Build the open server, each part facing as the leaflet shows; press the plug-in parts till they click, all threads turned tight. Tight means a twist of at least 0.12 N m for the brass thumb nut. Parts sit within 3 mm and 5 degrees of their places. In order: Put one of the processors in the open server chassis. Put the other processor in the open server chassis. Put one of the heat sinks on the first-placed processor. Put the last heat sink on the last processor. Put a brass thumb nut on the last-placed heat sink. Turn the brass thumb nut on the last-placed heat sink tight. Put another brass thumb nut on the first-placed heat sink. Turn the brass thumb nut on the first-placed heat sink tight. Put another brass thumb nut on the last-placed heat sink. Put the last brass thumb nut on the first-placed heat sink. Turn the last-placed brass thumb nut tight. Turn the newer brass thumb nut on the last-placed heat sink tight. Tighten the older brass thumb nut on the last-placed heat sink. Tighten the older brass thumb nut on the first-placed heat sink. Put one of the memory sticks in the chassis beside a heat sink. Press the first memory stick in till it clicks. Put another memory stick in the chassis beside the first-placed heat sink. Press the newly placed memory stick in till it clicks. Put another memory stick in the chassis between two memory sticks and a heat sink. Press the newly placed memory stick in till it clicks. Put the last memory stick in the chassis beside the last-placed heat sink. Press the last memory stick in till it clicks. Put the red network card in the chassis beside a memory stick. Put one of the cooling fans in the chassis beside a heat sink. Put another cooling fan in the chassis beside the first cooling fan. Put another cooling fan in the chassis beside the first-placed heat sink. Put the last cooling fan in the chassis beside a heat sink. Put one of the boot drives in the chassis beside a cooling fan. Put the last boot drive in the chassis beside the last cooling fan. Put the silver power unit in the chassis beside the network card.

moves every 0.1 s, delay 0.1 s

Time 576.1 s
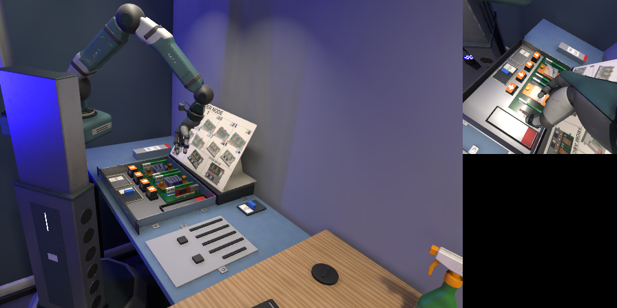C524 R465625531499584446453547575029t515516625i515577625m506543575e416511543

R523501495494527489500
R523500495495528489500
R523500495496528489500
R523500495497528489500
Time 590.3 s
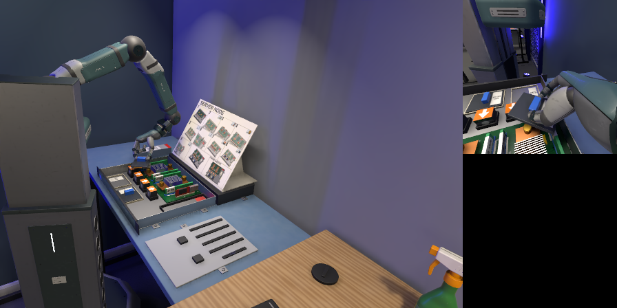C524 R413652566505578437400500492017t515525624i514570625m507545563e404538571

B480499555
R501500500 B484499546
B488499536
B491499525
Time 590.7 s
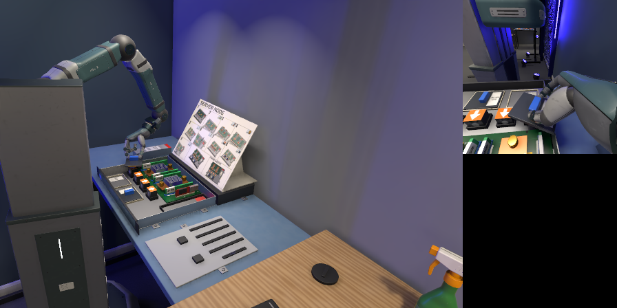C524 R405652567515578439403500476017t515525624i514570625m507545563e396538571

B495499514
R501500500 B495499505
B486500500
B471500499
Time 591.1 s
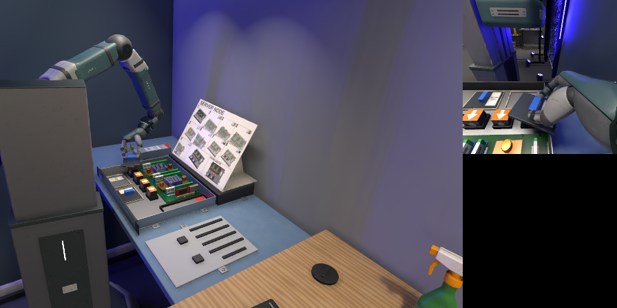C524 R404652566517578439404500473017t515525624i514570625m507545563e396538568

B457500498
B447500497
B442500496
B444500497
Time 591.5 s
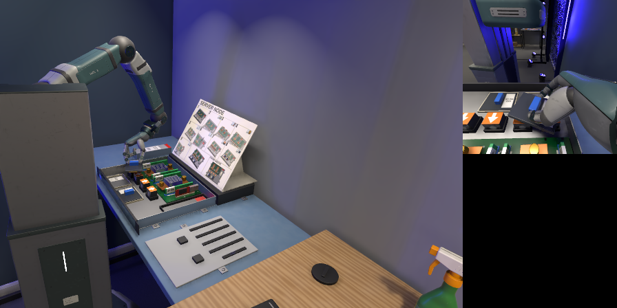C524 R413652549517578440404500473017t515525624i514570625m507545563e406538549

B450500498
B460500498
B473500499
hold
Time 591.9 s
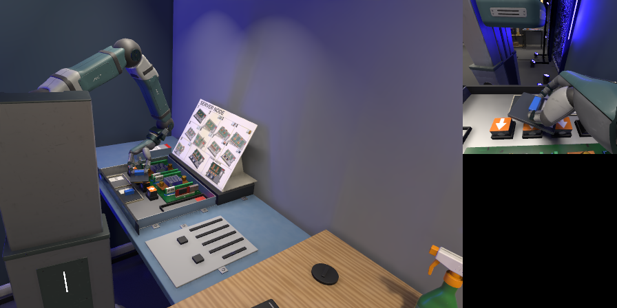C524 R423652531517578440404500474017t515525624i514570625m507545563e415538533

hold
hold
hold
hold
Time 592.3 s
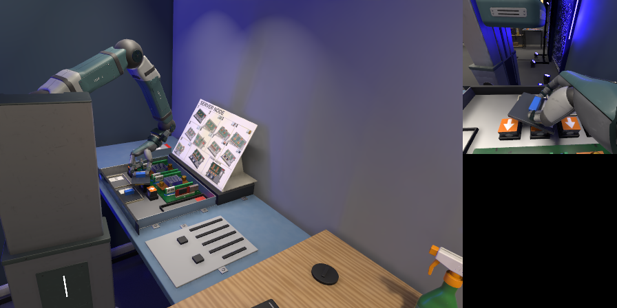C524 R423652530517578439403500474017t515525624i514570625m507545563e415538533

hold
hold
hold
R500499499
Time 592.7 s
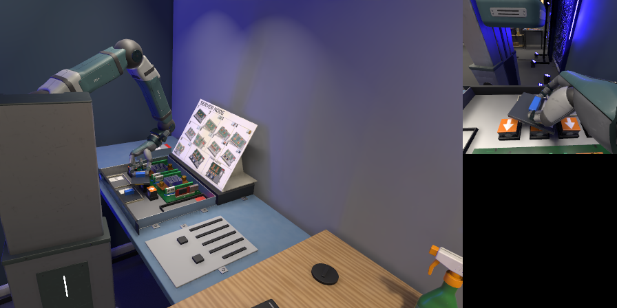C524 R423652530517578439404500474017t515525624i514570625m507545563e415538533

hold
R499499501
R493493505499497500500
R484487510499494500500
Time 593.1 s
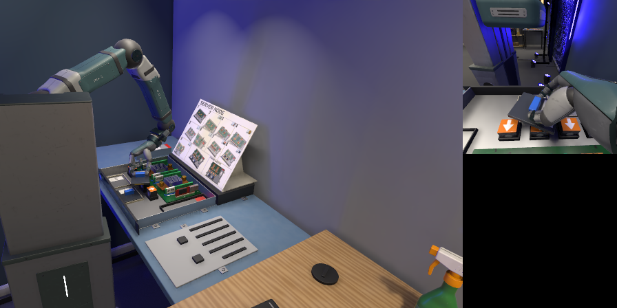C524 R423651530517578439404500473017t515525624i514570625m507545563e413537534

R471490516498489500500
R461497521497486499500
R457503523497484499500
R457507522497484499500
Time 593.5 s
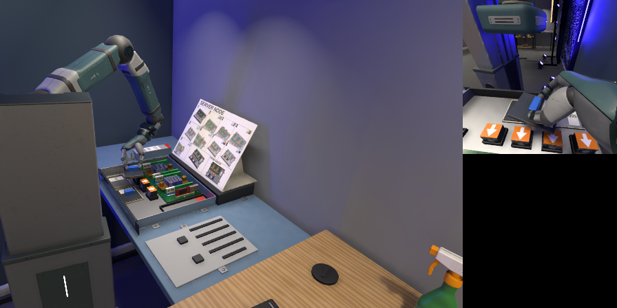C524 R410648538528575441410500457017t515525624i514570625m507545563e398537541

R463518519497487499500
R471530515498490500500
R484534509499494500500
R494530504500497500500
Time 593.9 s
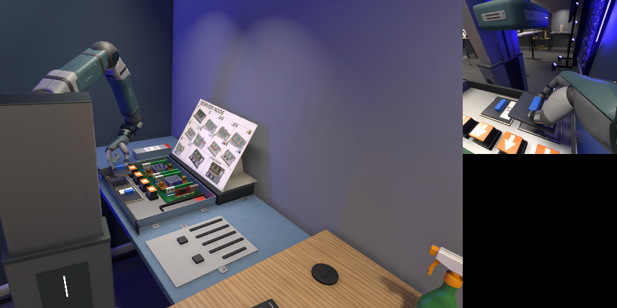C524 R395659547540572444420499440017t515525624i514570625m507545563e386548550

R499518500
hold
hold
hold
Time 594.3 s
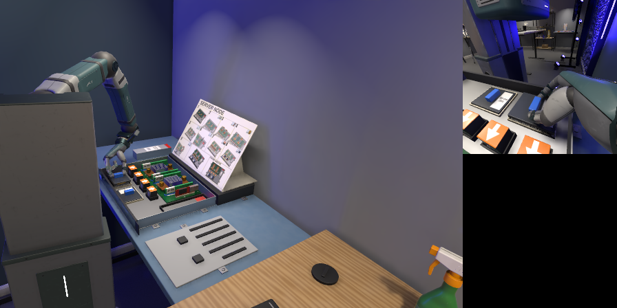C524 R394664547541573445420499440017t515525624i514570625m507545563e386552551

hold
hold
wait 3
R500500500499500500500
R499501500499500499500
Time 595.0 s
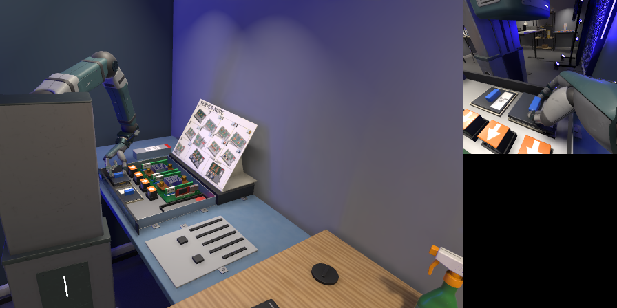C524 R395664547541573444420499440017t515525624i514570625m507545563e386552551

hold
R499502499
R500503499
R500505500
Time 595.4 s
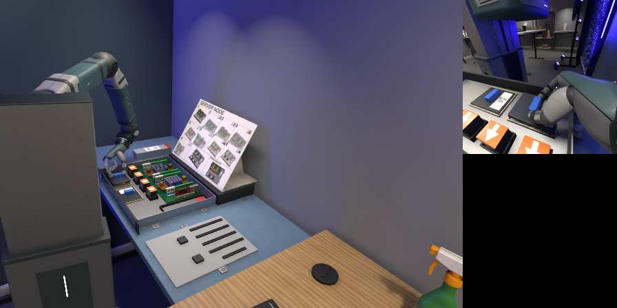C524 R394665547541572444420499440017t515525624i514570625m507545563e386553551

R501505500
R501504499500500500500
R501503499
hold
